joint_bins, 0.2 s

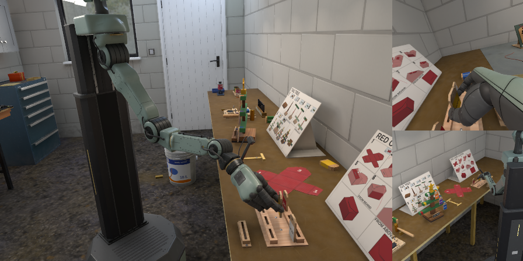R joints -4 36 59 -15 -37 80, 915 58 82, 60 47 -65, 62 -79 0, 20, tips 20 29 149, 20 84 149, 8 53 77, -13 50 70. Torso joints 595. Base. Camera 1334 -640 601, -71 63 -32, 68 73 -6

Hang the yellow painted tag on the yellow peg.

129 127 132 130 126 126 11 128 128 128 128 128 128 128 129 127 128 128 128 128 128 128 128
